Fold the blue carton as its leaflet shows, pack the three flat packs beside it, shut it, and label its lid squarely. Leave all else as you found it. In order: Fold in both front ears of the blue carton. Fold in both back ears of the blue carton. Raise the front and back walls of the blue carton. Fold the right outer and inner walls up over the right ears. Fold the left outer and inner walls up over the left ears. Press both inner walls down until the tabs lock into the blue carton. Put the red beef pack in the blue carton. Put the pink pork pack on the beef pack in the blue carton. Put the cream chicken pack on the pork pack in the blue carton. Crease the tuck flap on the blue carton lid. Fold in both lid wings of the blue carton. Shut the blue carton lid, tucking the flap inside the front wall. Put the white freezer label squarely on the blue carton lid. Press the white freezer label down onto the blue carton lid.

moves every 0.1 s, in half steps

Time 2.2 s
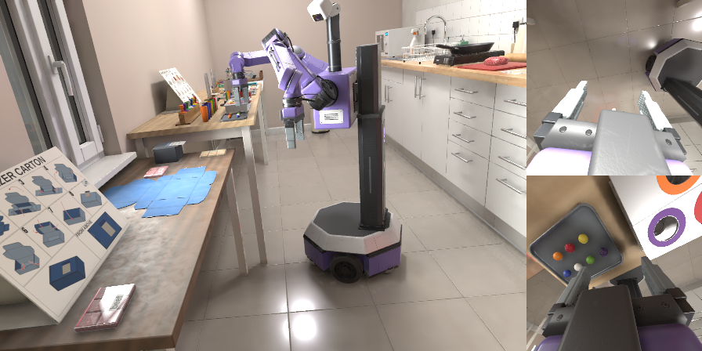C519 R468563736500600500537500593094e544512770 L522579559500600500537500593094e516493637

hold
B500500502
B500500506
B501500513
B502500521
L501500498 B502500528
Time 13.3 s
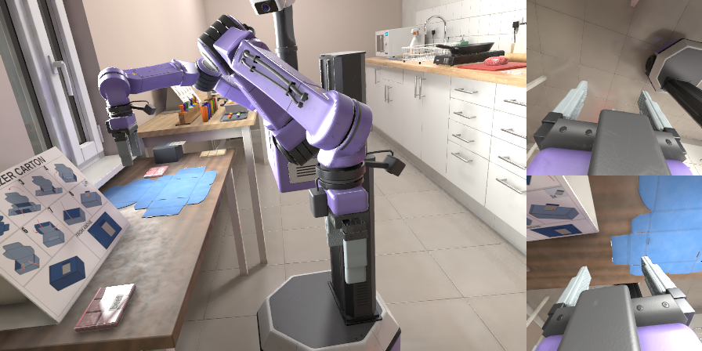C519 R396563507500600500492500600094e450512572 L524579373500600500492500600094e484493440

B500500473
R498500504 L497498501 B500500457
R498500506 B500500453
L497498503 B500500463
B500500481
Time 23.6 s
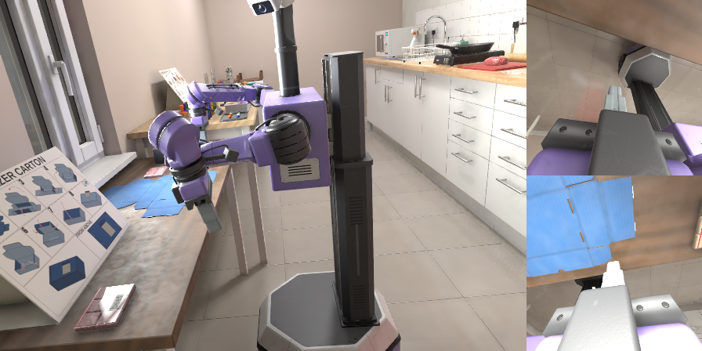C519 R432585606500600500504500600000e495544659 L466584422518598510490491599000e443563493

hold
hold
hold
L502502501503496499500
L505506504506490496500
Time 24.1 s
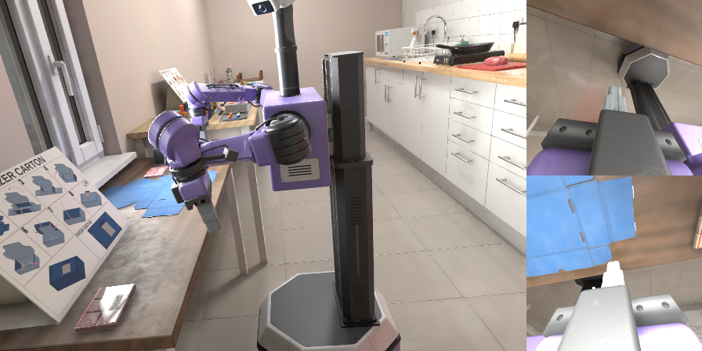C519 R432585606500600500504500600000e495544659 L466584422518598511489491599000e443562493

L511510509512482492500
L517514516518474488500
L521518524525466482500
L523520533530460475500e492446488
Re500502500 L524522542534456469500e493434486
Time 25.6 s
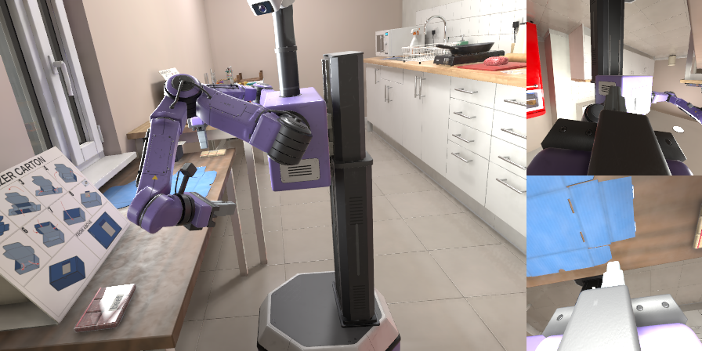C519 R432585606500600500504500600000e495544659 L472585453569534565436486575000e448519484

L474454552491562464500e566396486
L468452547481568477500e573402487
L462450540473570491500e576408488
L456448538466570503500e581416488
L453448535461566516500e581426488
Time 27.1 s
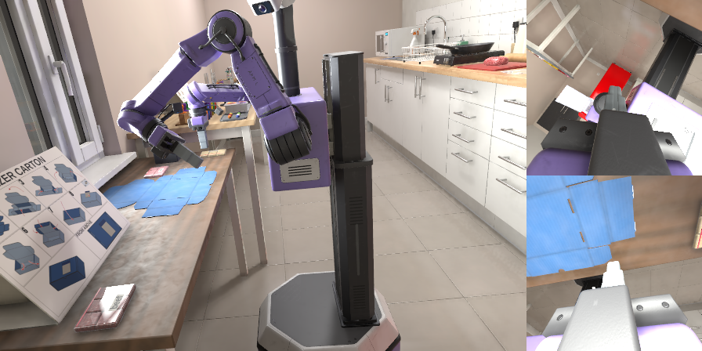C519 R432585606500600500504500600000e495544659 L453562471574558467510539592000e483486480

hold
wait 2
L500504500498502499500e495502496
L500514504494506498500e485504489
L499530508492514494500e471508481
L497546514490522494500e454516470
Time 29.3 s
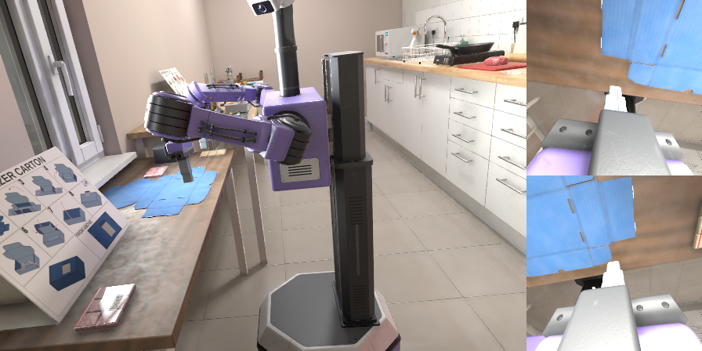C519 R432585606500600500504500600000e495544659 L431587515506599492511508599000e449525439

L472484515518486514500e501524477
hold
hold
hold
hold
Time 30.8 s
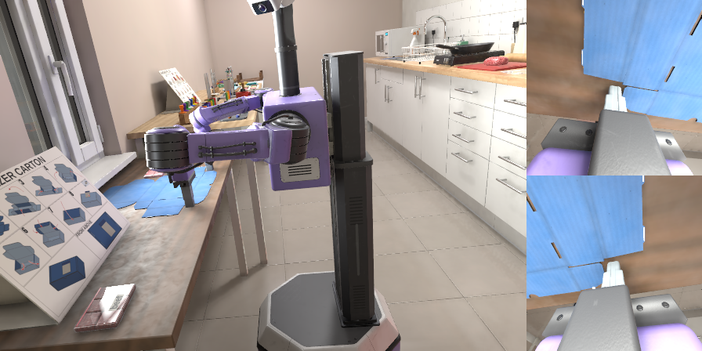C519 R433610608500600500504500600000e499550660 L429609517500600500504500600000e446541436

hold
hold
hold
L499504502
L497506501
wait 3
R500504494 L498504506
R500504489e494506500 L498502510
R499504480e488506497 L499502519
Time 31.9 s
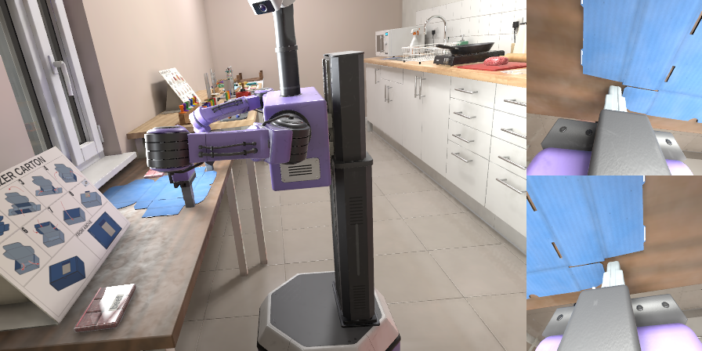C519 R433610608500600501504499600000e498550660 L429610518500600500504500600000e445541436

R499504476 L499502523
R498504478
R498502484 L500500511
R498494488 L500492506
R498482488 L499482508
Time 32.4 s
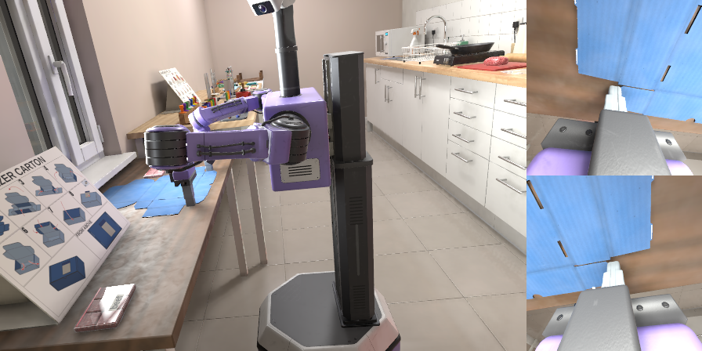C519 R433609606500600501504499600000e497551660 L429609519500600499504501600000e444541438

R499468487 L500466511
R501454483 L502454516
R501452477 L502452520e500478511
R501456472 L503456525e498482514
R500466474 L501466524
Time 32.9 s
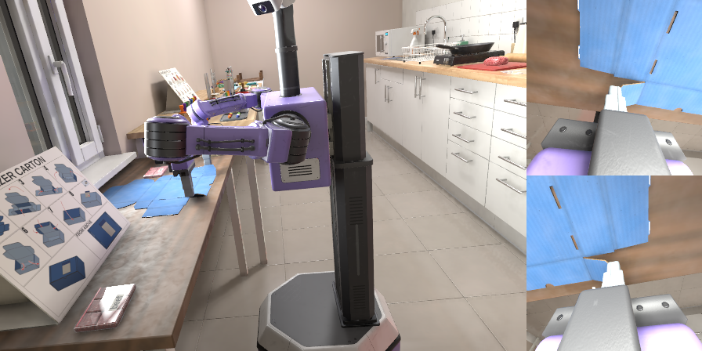C519 R433601604500600501504499600000e495549659 L429601522500600499504501600000e445536440

R499478480 L501478518
R500494500 L499492497
R501508520 L498508478
R502534533494502500500 L498534467504500500500
R502552533491500501500 L498556467509500499500e510546454
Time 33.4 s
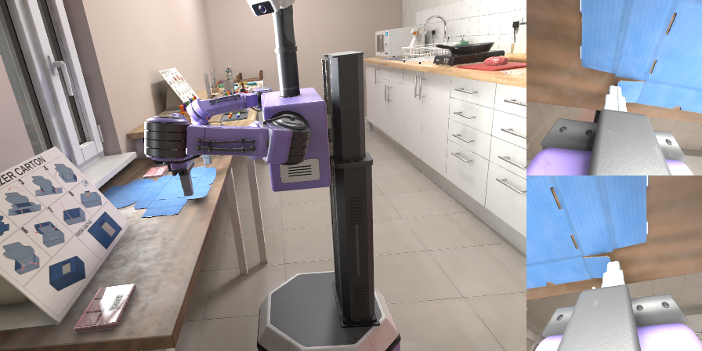C519 R433602605500600499505501600000e496549660 L429602520500600501504499600000e445536439

R501554518488500502500 L501556481512500498500
R499540502487500501500 L501542498513500499500
R500518489484500502500 L500518511517500501500
R501500483480500502500 L502500516520500499500
R501486481476500501500 L501484518524500499500
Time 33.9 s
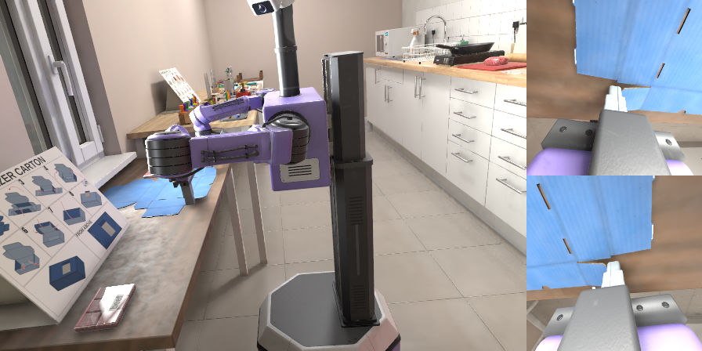C519 R433608605499599489504511599000e501551661 L429608520501599511504489599000e447543433

R500474478476500501500 L502474520524500499500
R499466471480500501500 L502466527520500499500
R498464462485500500500 L503464536515500500500e498498506
R497464455487500501500 L501462544513500499500e491500516
R497466449487500501500 L503464551512500498500
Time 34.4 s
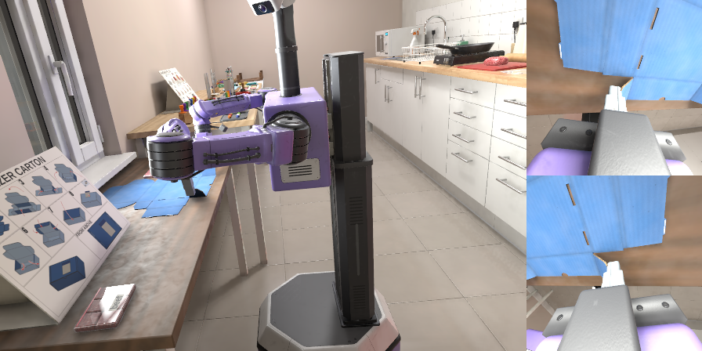C519 R433602600499597477504523597000e502550661 L430601526501597523504477597000e448543431

R497468445487500501500 L501468556513500499500
R497474438487500501500 L503476560513500499500
R498490436487500501500 L505490562513500499500
R496506436487500501500e473506493 L502506564513500499500e481516535
R497520440487502501500 L503520560513500499500e483526532
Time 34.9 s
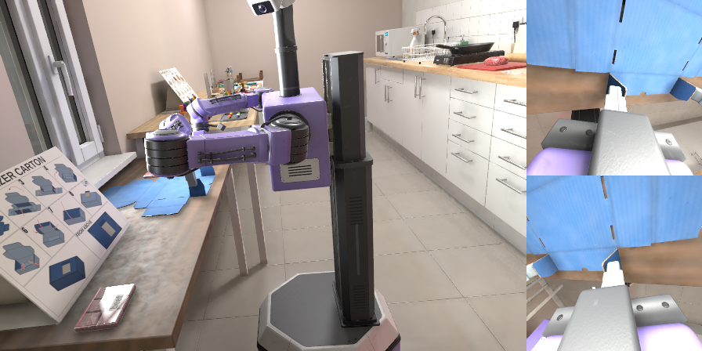C519 R432599588498595469504531595000e497549660 L430598537502595531504469595000e445543437

R499528445487502501500 L501528555513500501500e486530524
R499536454489500500500 L502536546513500501500e488532523
R499542461491500501500 L503540540511500500500e491532518
R499540471 L501540529e492528518
R499534480 L501534520e494522515
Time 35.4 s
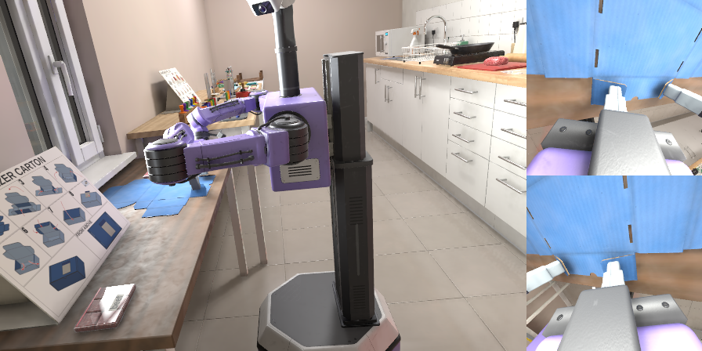C519 R432606580498593463505537593000e493551659 L430605546502593538504462593000e442549442

R500522489 L502522512e495516511
R502504496 L501504503500500500500
R502468516509500499500 L501466481491500501500
R501430539518500499500 L496430457480500501500
R491402568536500497500 L485402431464500503500e512406498
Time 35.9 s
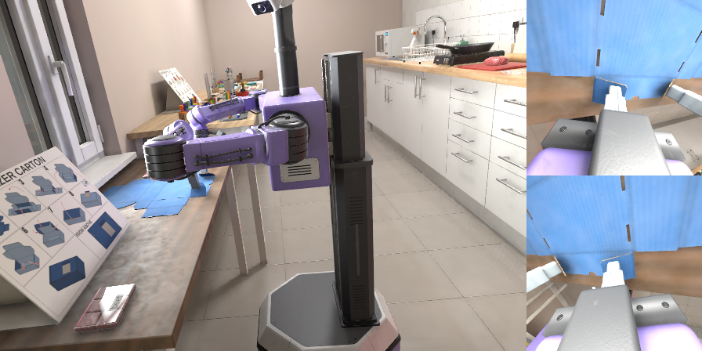C519 R432602582498595468505533594000e493550659 L430601543502595533504467594000e442547442

R480398585546500498500 L474400416454500502500e513402510
R447428591548500498500 L442428415454500502500e509428515
R413462590542500498500 L407462421459500500500e502458520
R388496582533500498500 L382494430468500500500e495488524
R376516574524500499500 L371516436474500500500
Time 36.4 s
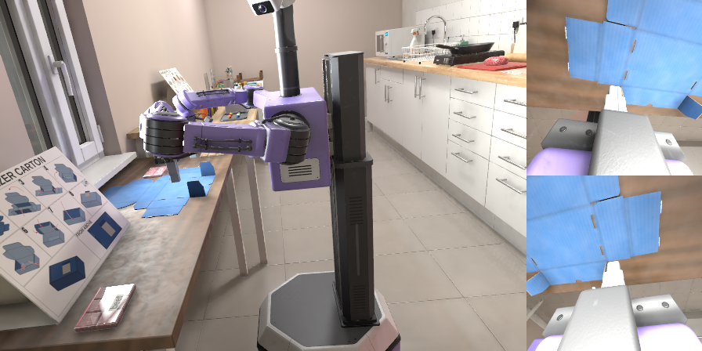C519 R419591598500600494505506600000e485544655 L416591528501600506504494600000e443535445

R375536563518500499500e426508459 L370536449
R377550551e431520458 L373550461
R382560540 L380560472496500500500
R391560533 L388560478
R417548524 L416548483
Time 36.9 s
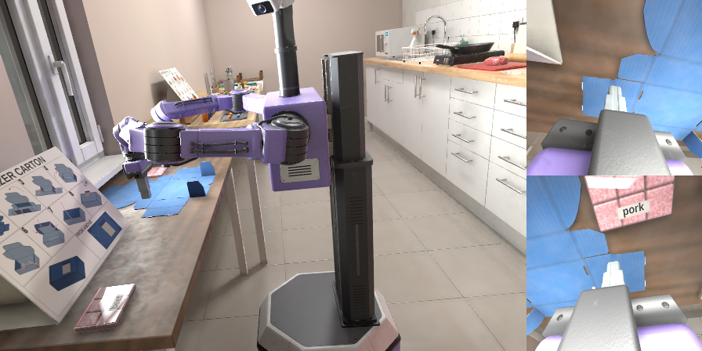C519 R396601607501600500505500600000e471547647 L392601521501600501504499600000e440541451

R446532517 L446532489e491530522
L474516494
L488506497
hold
R497500501
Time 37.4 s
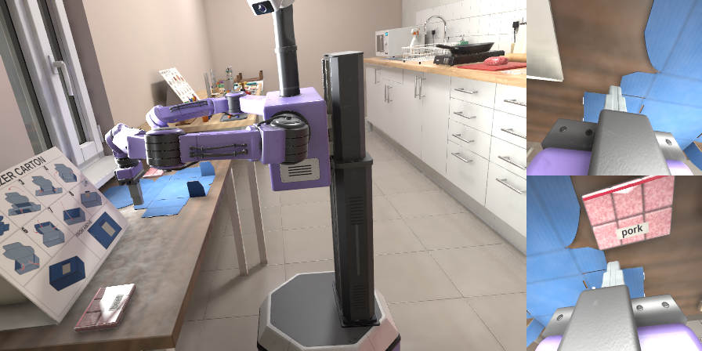C519 R391604609500600500505500600000e468548643 L387604520501600500504499600000e439544454

hold
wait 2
R496524498499498502500 L499524497499500502500
R494544500 L497546497
R494546500e496524498 L498548495
R496530500
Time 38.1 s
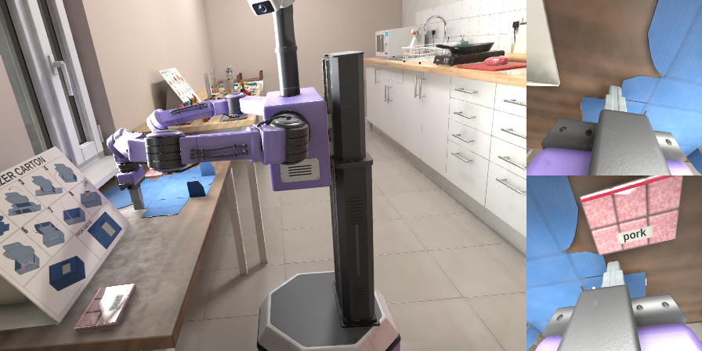C519 R390608609500600500504500600000e467550643 L387608520500600500504500600000e439546454

R499512497 L500512500
R500502496 L500502504
R500502489 L500502511
R501502483 L501502518
R500502485500500500500
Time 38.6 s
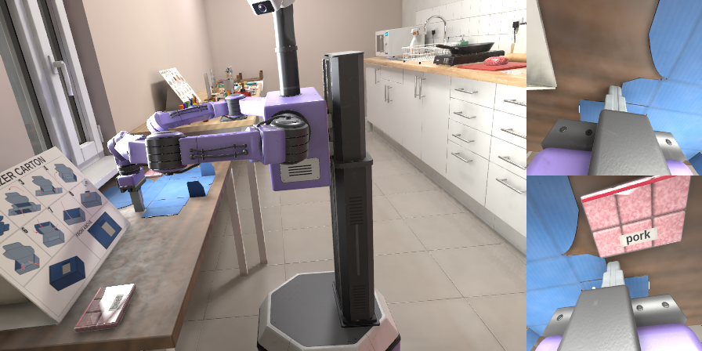C519 R390610608499600500504500600000e467551643 L387610520500600500504500600000e439547455

R500500489
R499492491 L501492509
R499482491 L501482509
R498466488 L501466513e500490504
R501456483 L502456516e501484507
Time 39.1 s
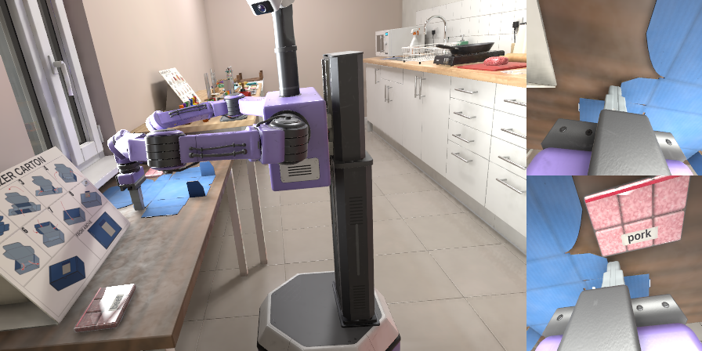C519 R390608607500600501504499600000e466550642 L387608521500600499504501600000e439545456

R501452477 L503452523e498486514
R500454474 L504454528
R498466473 L502464527
R499478482 L502478520
R499494502 L501494498
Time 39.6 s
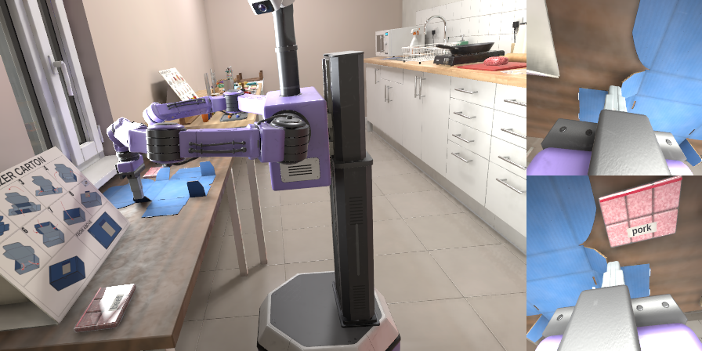C519 R390600604500600501504499600000e465546641 L387600524500600499504501600000e439542459

R500508522 L500508478
R501534535496500500500e517526518 L498534467504500500500
R502554533491500501500 L498554467508500501500
R501554518489500500500 L499556480511500500500
R499542502487500501500 L501542498513500499500
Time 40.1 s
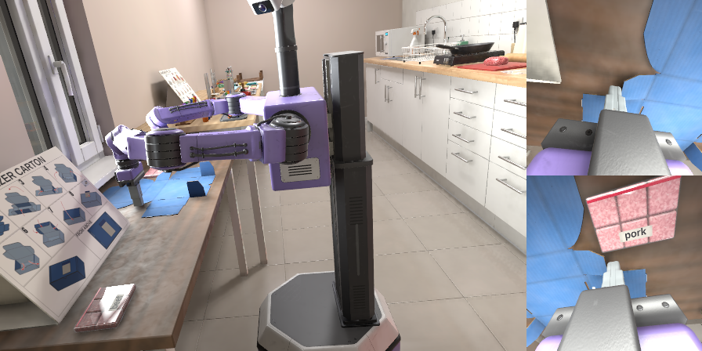C519 R390606608500600497504503600000e467550644 L387606520499600503504497600000e439545453

R500518489484500502500 L500518511518500499500e501526483
R500500485480500501500 L502500516520500499500e505524478
R501484483476500501500 L501484518524500499500e506514474
R499474480476500501500 L501474520524500499500e504510480
R499466471480500501500 L501466529520500499500
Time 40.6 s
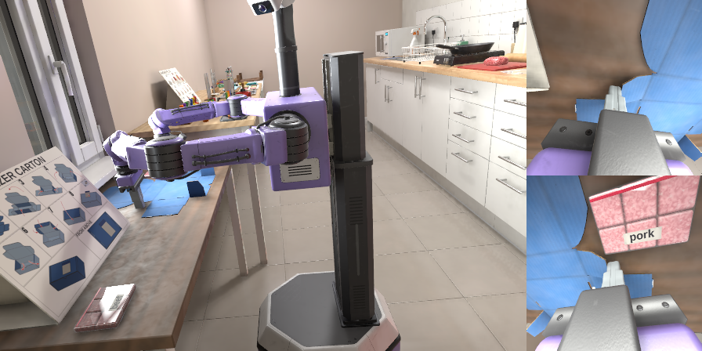C519 R390606606499599484504516599000e469552645 L387606522500599516504484599000e440549449

R498464462485500500500 L503462536515500500500
R498462454487500501500 L503462545512502498500
R498464447487500501500 L505464552512502498500
R498468443487500501500 L502470557512500498500
R499474439487500501500 L503476562513500499500
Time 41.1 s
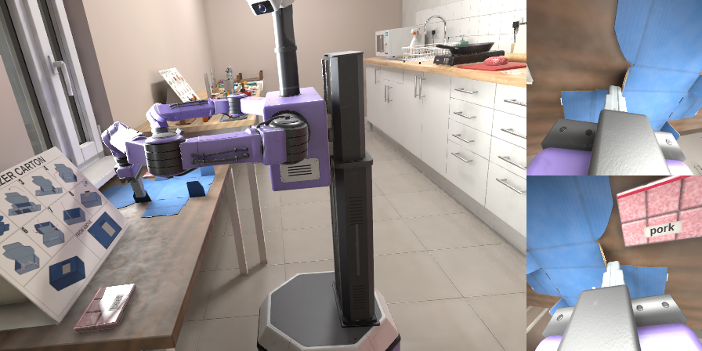C519 R390599598498597474504526597000e468550644 L387599530501597525504475597000e439547451

R500490437487498499500 L505490562513500501500e493508532
R498506436487500499500 L502506564514500502500e495518528
R497520440487500501500 L502520559513500499500e495530528
R497528445487500501500 L501528555513500499500e496528524
R498536454488500502500 L502536546511500500500e496528520
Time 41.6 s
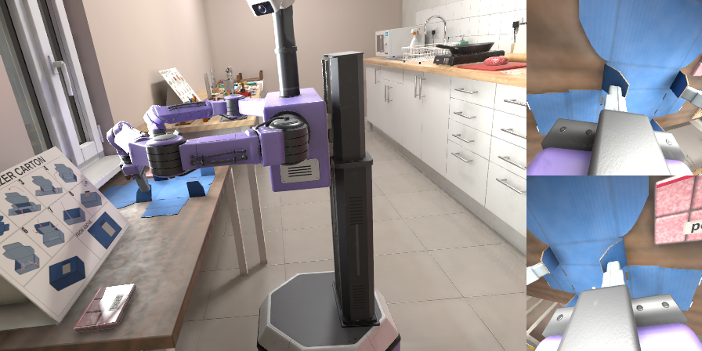C519 R389600586498594466504534594000e465551642 L388600542501594533504467594000e438550457

R499542461491500501500 L503542540511500500500
R499542471 L501540529506500500500
R499534480 L501534520
R501522487 L500522511
hold
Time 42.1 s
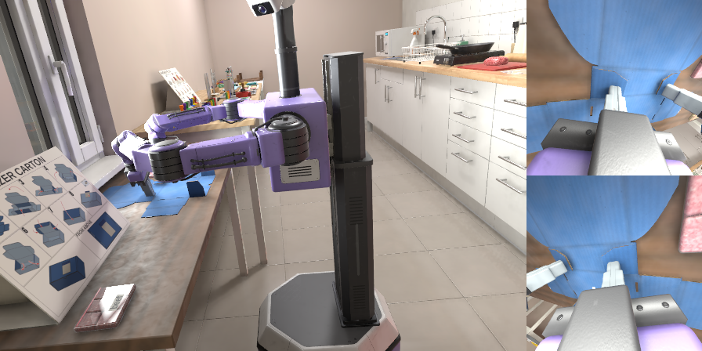C519 R389607581498593463504537593000e464555640 L388607548501593537504463593000e438554461

L501506503
hold
hold
R502468516507500499523 L501468483492500499540
R502430538518500499500e501466503 L501430461482500501540e500452496
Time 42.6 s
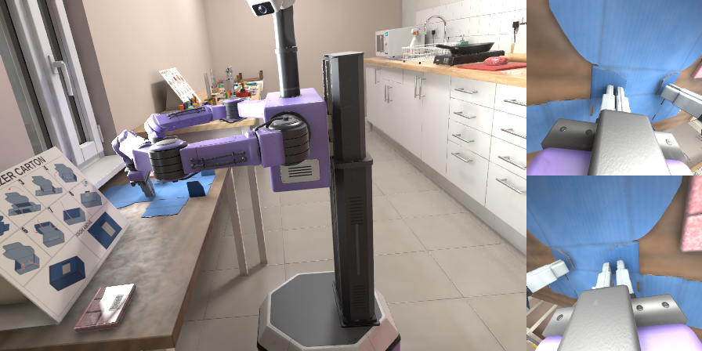C519 R389606581498593465504536593023e464554640 L388606547501593536504464593022e438554461

R502402568535500499500e501444498 L496400436467500502540e502424501
R510390571544496499500e497434492 L498390426455502503530e506416511
R535416532540474502500e499446493 L499418439461520506500e505434519
R560450479531450504500e502466496 L497452464472538506500e503468525
R581480434521430507500e503486499 L497480486485556505500e499496523
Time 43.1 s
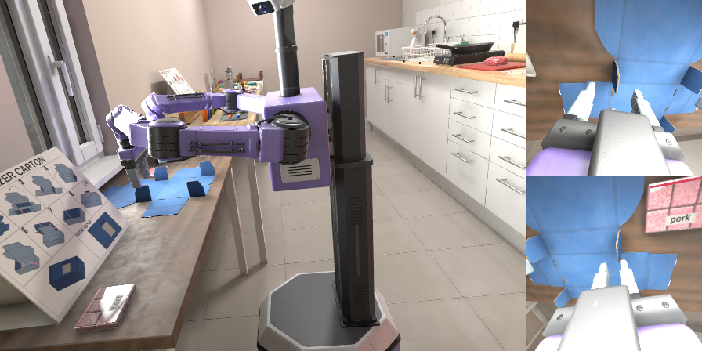C519 R395590587500599487489513599023e464544640 L388590536501599514516486598067e439541462

R592492413515420506500e499494497 L497492497492562503500e497508523
R598494404513416505500e492496492 L498498499494566504500e498512521
R599496402511416505500e488494487 L499498502496566505500
R599496402511414505500e482494480 L499500502495566507500
R598498404509416504500e478492474 L497500501496566505500
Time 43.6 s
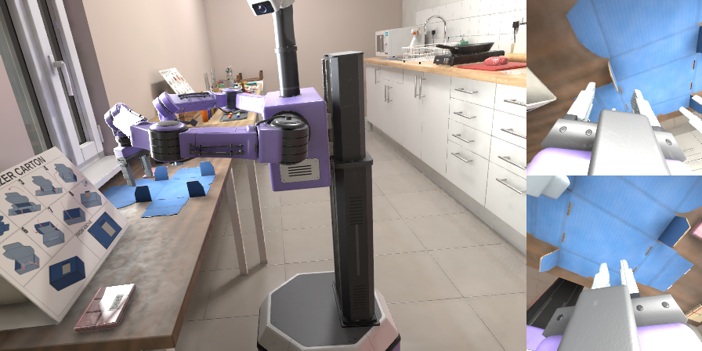C519 R413589569500600496438504578023e463543639 L387589537503600509557491582067e438543466

R599498402509418504500e471494464 L497500501496566505500
R601500403507420503500e467500458 L497500501494566504500
R603500402506424502500e465498453 L497500501494564504500
R604502405502428501500e465500449 L497500503495564507500
R606502405501432498500e463502444 L497500503496564505500
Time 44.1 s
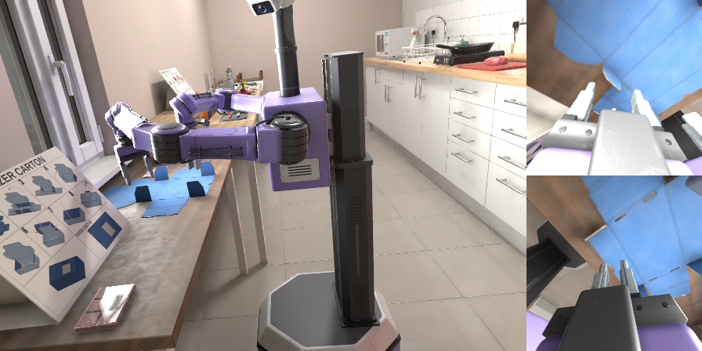C519 R433589550499600500407499537023e457542631 L387589537503600505587495550067e438545470

R601508407501436498500 L497500501495566507500
R578532420501444498500 L497502501496566505500
R550556436500456500500 L497504503496566505500
R525554461498472499500 L497512503496558505500e501520509
L497516503497550503500
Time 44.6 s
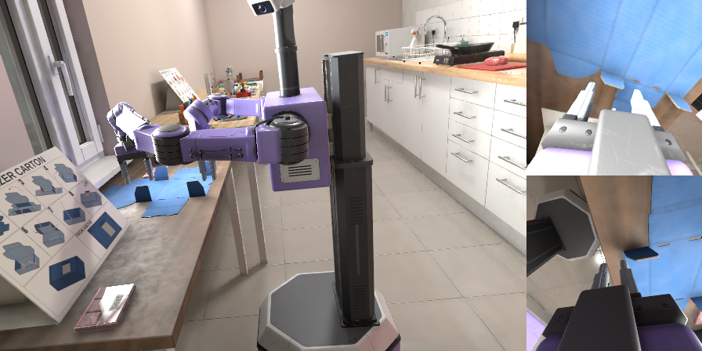C519 R445596537499600501400499505023e451546620 L386590537501600501600499509067e438547472

L497516501497536503500
L498510499497522501500
L500506500
L500504500500504500500
hold
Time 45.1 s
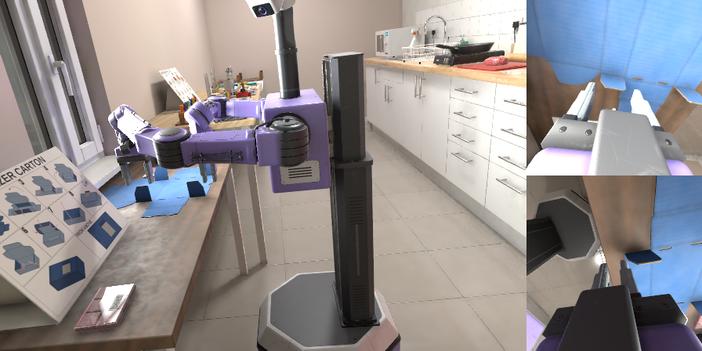C519 R445597536500600500400500504023e450548620 L386592537500600500600500496067e438549473

hold
hold
R497512501 L500518500
R497524501 L499538502
R496534500 L499556502
R493536501501502498500 L499560502
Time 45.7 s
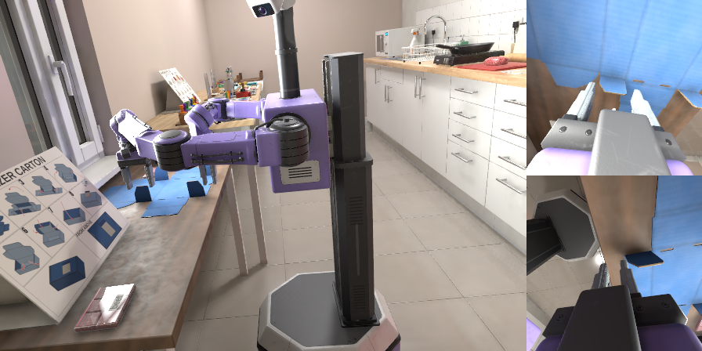C519 R445599536500600500400500504023e450550620 L385596537500600500600500496067e438552473

R487526501 L508544501
R484516502 L515526500e499518487
R485506500 L515510500
L511502500
R487496501 L510496502
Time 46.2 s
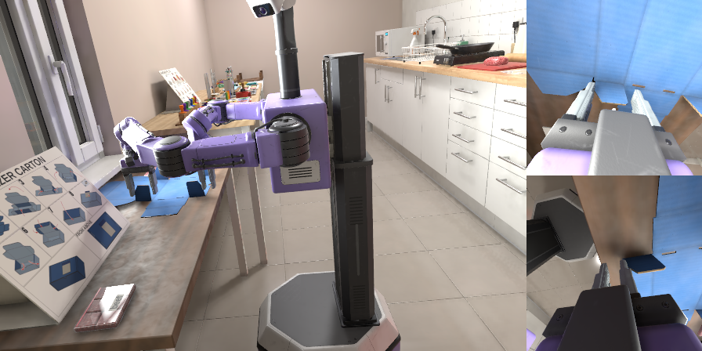C519 R443602536501600500400501505021e450552620 L387602537499600500600501496068e438555471

R484490502 L513492501
R480484502e500496500 L519486501501502498500
R476482501500500504500e499498497 L522482500
R471480501501500509500 L525480502
R467480502502500516500 L530482501
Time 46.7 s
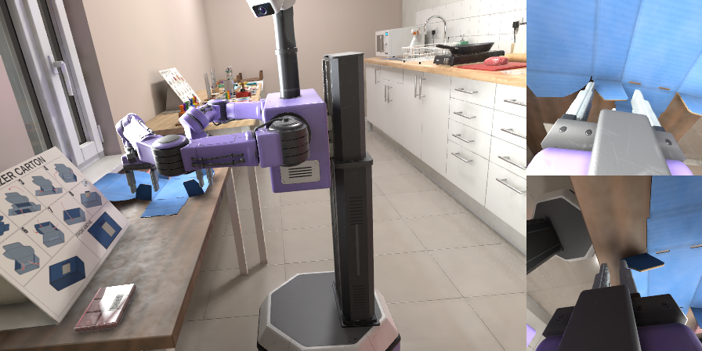C519 R441599536501600500400501504021e450551619 L389599537498600500600502496069e438553468

R462484502502502527500 L534484501
R460488503502502538500 L534486501e498498488
R455494503501502550500 L532490500e501498487
R451498504502500557500 L528496501
R449504503503500560500 L523500501
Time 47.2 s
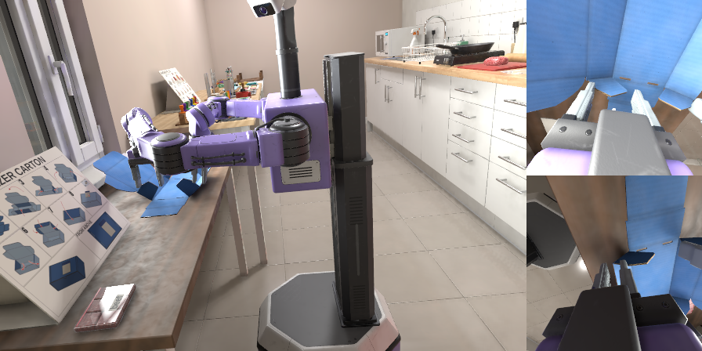C519 R435596537477597501403477504022e450548620 L394595537497600500600503496068e438551465

R449506503502500557500 L519502501
R449504503503500551500e497508497
R447502502501500544500e497512497
R449498503503500536500e497512497
R454496502501500529500e499510497
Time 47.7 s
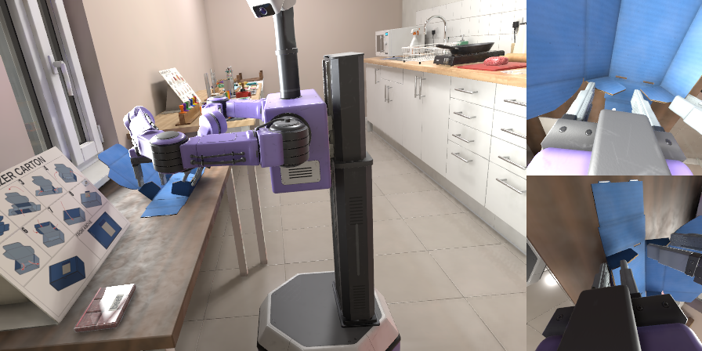C519 R426596537446584503416446504023e450548619 L396594537498600500600502495068e438550464

R469496502e500506500
R480496502500500511500e501504503
Re501502503
hold
hold
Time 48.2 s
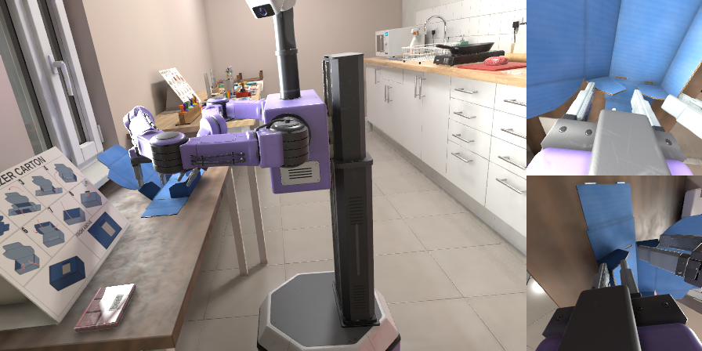C519 R422595537439579503421439503024e450549619 L396594537498600500600503495068e438550464

hold
R496500500499500502489 L512506503
R495502502 L518504503
R495504502 L527502503499500491500
R495504502501502503500 L532502502499502487500e500500500
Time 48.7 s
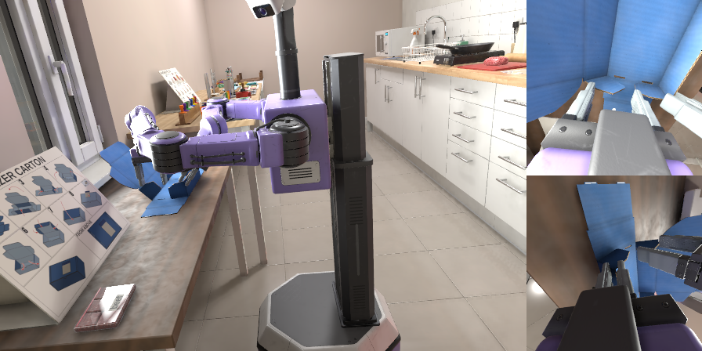C519 R422595537439579503421439504014e450550620 L397594537498600500600502496068e438549464

L536504502498502484500e500504500
L537508500498502484500
L537512500499500487500
L533516498499500491500
L529520499500500500500
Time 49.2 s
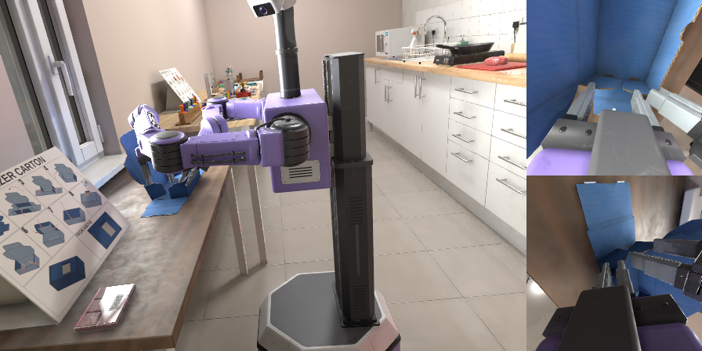C519 R422596537439579503421438504014e450549619 L404593537504600500600496495067e438549463

L522522498501500509500
L515522500501500509500
L509518499
hold
hold
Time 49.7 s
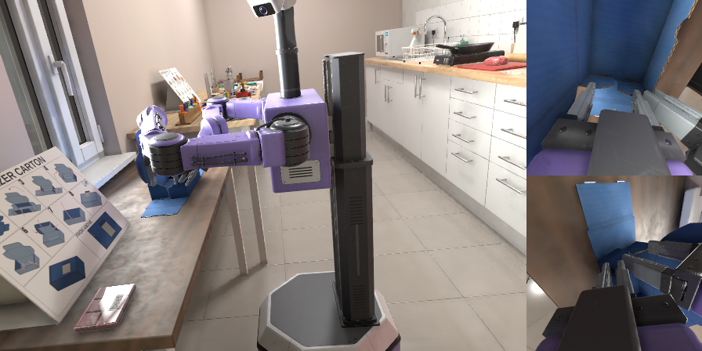C519 R422596537439579503421439504014e450549619 L407595537498600501600502495067e438550459

hold
R493500501500500500504 L500512500499500497487
hold
hold
R497502501
R500498504498502499500
